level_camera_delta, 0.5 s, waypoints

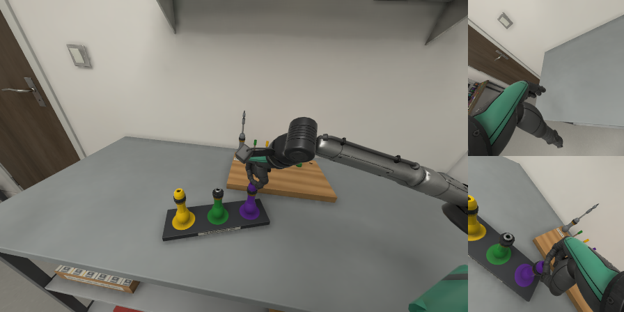R 73 304 351, -1 100 2, -34 -2 94, 0, tips 17 40 105, 20 50 106, 7 44 65, -10 41 58, -22 41 53. L -461 147 206, 0 100 0, 35 0 -94, 96, tips 15 12 123, 21 -106 124, 4 -106 125, -13 -107 122, -28 -104 102. Base. Head -20 23. Camera 435, 3 51 86, 100 -5 0

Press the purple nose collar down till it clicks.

R501504499498500499500t501500498i500502498m500500502r499501501l500500500 L500500502500500500500 B500500500
